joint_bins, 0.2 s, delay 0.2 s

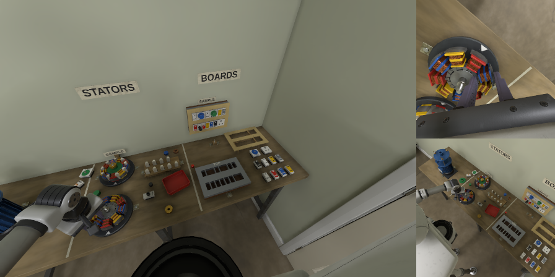R joints -105 93 100 123 102 76 110, 553 310 57, 11 13 -99, -76 64 0, 34. Torso joints 627. Base. Camera 249 -26 644, 69 -23 -68, -32 -95 0

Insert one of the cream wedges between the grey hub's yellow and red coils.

137 132 117 125 116 139 114 79 129 128 128 128
